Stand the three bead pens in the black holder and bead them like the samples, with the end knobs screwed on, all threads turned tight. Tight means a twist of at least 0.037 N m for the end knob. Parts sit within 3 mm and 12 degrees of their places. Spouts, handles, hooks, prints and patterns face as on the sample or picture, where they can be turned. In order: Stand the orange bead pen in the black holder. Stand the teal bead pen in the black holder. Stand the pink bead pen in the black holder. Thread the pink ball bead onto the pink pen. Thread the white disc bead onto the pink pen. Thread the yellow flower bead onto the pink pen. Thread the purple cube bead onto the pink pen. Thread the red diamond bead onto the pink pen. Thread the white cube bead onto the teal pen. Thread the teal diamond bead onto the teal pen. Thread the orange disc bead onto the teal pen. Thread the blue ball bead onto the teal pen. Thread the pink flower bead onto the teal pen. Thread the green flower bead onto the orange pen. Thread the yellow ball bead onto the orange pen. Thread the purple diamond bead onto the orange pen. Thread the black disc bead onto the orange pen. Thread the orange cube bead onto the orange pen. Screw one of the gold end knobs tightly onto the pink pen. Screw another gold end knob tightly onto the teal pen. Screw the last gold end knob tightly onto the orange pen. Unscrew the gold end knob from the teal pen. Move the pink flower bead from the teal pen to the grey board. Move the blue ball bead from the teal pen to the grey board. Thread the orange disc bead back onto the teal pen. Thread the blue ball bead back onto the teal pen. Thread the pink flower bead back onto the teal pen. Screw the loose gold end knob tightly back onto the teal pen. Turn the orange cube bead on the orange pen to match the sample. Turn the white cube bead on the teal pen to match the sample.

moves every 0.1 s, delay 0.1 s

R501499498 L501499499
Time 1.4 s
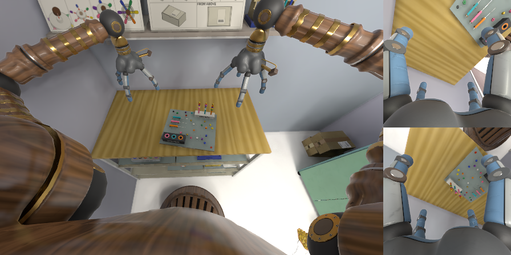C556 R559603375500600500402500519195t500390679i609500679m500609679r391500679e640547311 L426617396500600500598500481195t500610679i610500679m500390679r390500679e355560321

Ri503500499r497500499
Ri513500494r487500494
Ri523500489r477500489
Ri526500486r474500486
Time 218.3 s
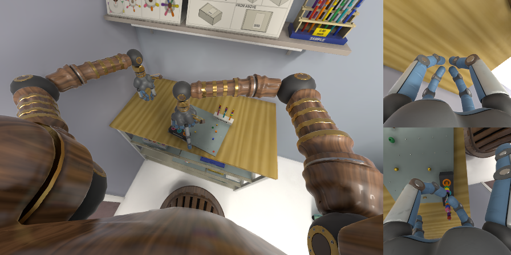C557 R491660352500600499402500478016t500482663i636500666m500517663r363500665e594575338 L425662419500600500587500451019t500520679i520500679m500481679r481500679e367574333

R501498499t500499500i509500493r492500493
R501488499i506500495r495500496
R503478499r496500496
R510481500
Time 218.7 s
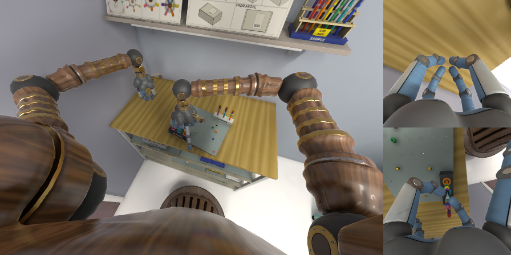C557 R492655352500600500402500478019t500481663i645500658m500519663r356500660e595573338 L425662419500600500587499451019t500520679i520500679m500481679r481500679e367574333

R521490502r498500498
R539496506r499500499e532496489
R554500509e543496483
R560508510501500500500e548500478
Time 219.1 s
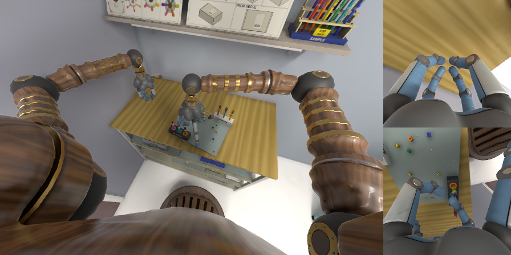C557 R508653355500600500402500478019t500481663i645500658m500519663r354500658e609571333 L425662419501600500587499451019t500520679i520500679m500481679r481500679e367574333

R559517510e545506476
R554527510e536514477
R549537508e530518478
R543543507e522520481
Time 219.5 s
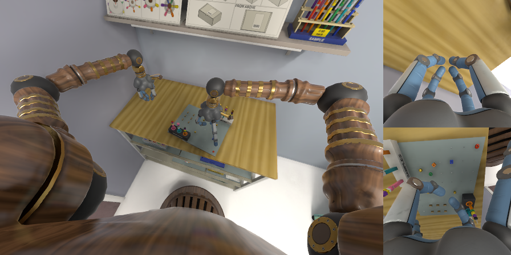C556 R531665360500600500402500478019t500481663i645500658m500519663r354500658e627576322 L425662419500600500587500451019t500520679i520500679m500481679r481500679e367574333

R536545506e516521484
R524538503
R513528501
R505515500
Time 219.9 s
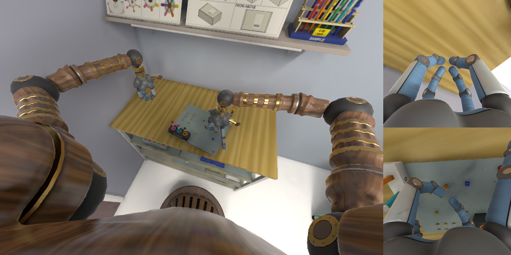C557 R542682363500600500402500478019t500481663i645500658m500519663r354500658e632584316 L425662419500600500587500451019t500520679i520500679m500481679r481500679e366574333

hold
hold
hold
R501505499
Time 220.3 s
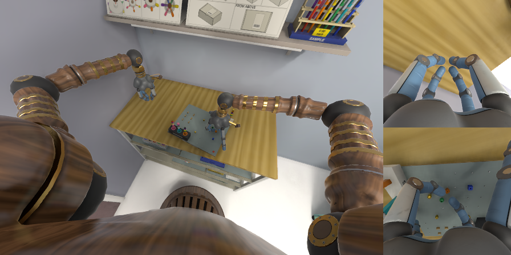C556 R543684363500600500402500478019t500481663i645500658m500519663r354500658e632585316 L425662419500600500587499451019t500520679i520500679m500481679r481500679e367574333

R501511498
R501511498
R501508498t500503500m500497500
R501505499t500505500m500495500
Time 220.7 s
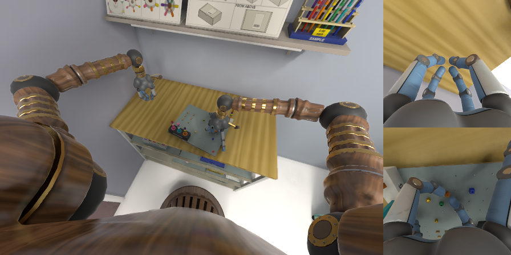C557 R543688362500600500402500478018t500481663i645500658m500519663r354500658e632588316 L425662419500600500587500451019t500520679i520500679m500481679r481500679e367574333

R500502499m500495500
Rt500505500m500494499
Rt500505500m500494499
Rt500500499m500499499
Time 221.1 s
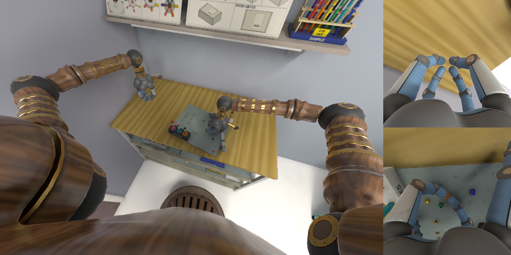C556 R543689363500600500402500478008t500487663i645500658m500514664r354500658e632588316 L425662419500600500587500451019t500520679i520500679m500481679r481500679e367574333

Rt500501498i498500501m500497497r503500503
Ri496500503r507500506
R501498499t500503499i494500505m500496498
R501496499i493500506r506500505
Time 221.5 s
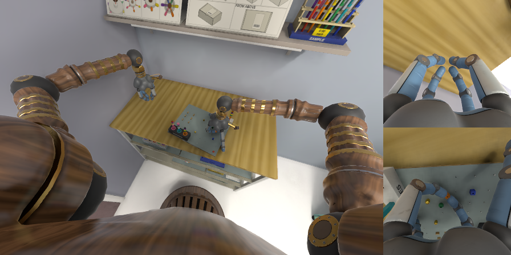C557 R543689363500600500402500478008t500486663i642500661m500513663r359500662e632588316 L425662419500600500587500451019t500520679i520500679m500481679r481500679e367574333

R501493499i493500505r506500504
R500490498500499500500i493500505r505500504
R496480498500498500500e498487505
R490469497500495500500i497500502r504500503e496482508
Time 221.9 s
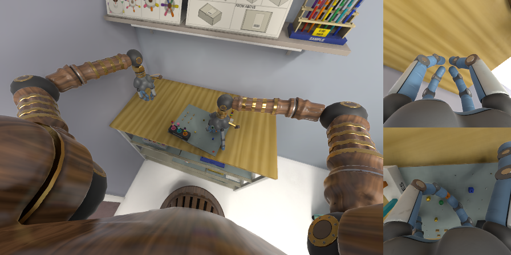C557 R542684362500600500403500477007t500487663i634500667m500514663r365500666e632585316 L425662419500600500587500451019t500520679i520500679m500481679r481500679e367574333

R478458495500489500500r502500501e489477514
R467452492499484500500e480475520
R459452491499481500500i499500501r501500500e474473523
R455457489500478500500
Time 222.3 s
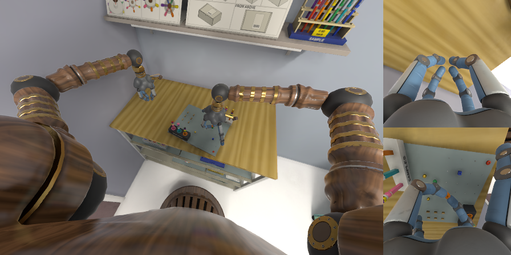C556 R529664360500600500410500456007t500487663i632500668m500514663r367500668e625573324 L425662419500600500587500451019t500520679i520500679m500481679r481500679e367574333

R451462489500476500500
R449469488499475500500
R447481488499475500500e453491523
R447491488500475501500e453494520
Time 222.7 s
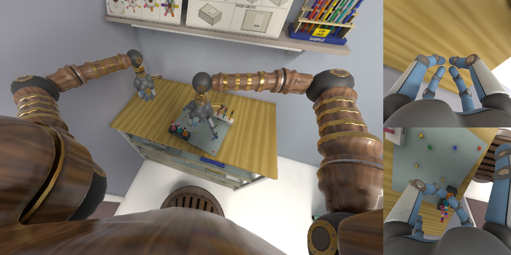C556 R506650355501600500434500425007t500487663i632500669m500514663r368500668e607566334 L425662419500600500587500451019t500520679i520500679m500481679r481500679e367574333

R456497490500479501500
R470499493500485501500
R486499496500493501500
hold
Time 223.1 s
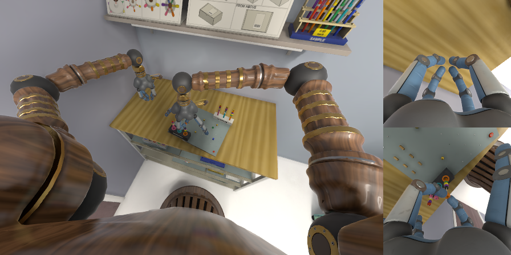C557 R492650352501600499454500411007t500487663i632500669m500514663r368500668e594566339 L425662419500600500587499451019t500520679i520500679m500481679r481500679e368574333

hold
hold
R501508499501496501500
R501514500501492501500
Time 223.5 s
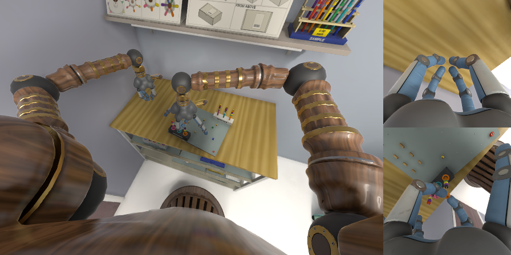C556 R492651352500600500456500410007t500487663i632500669m500514663r368500668e594567339 L425662419500600500587500451019t500520679i520500679m500481679r481500679e367574333

R501512500500494500500
R501508499
R501506499
R501506499
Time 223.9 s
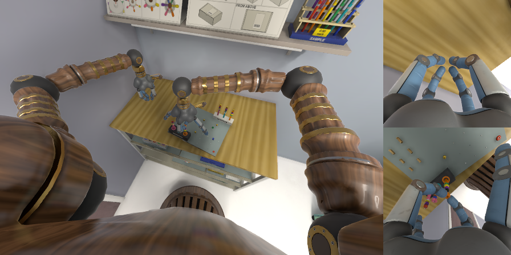C557 R492656352500600500461500408007t500487663i632500669m500514663r368500668e594570338 L425662419500600500587500451019t500520679i520500679m500481679r481500679e367574333

R501506499
R501507499m500497498e499503500
R500505499t500501499m500499499e499502500
R500502498t500499500m500501500e499502500
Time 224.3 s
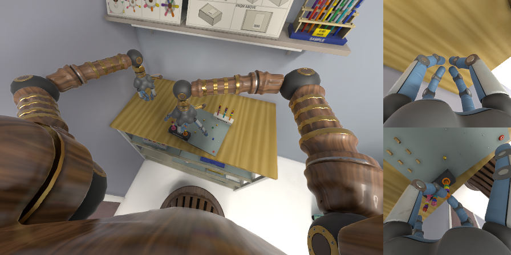C557 R492659352500600500461500408008t500487663i632500669m500514663r368500668e594571338 L425663419500600500587500451019t500520679i520500679m500481679r481500679e367574333

R501501498t500498500m500501500e500502500
Rt500498500m500502500e500502500
Rt500497500m500503500
Rt500496500m500504500
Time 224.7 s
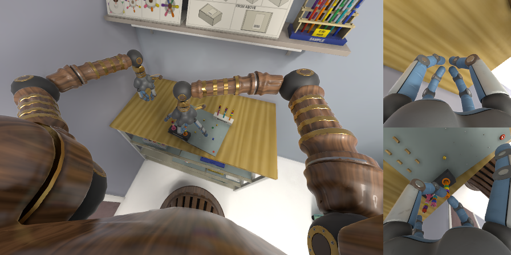C557 R492660352500600500461500408012t500484663i632500669m500516664r368500668e594571338 L425663419500600500587500451019t500520679i520500679m500481679r481500679e367574333

Ri506500496r494500496
Ri510500493r490500493
R501497499i511500491m500501499r489500492 L501497498
R504490498i508500493r491500493 L505487496
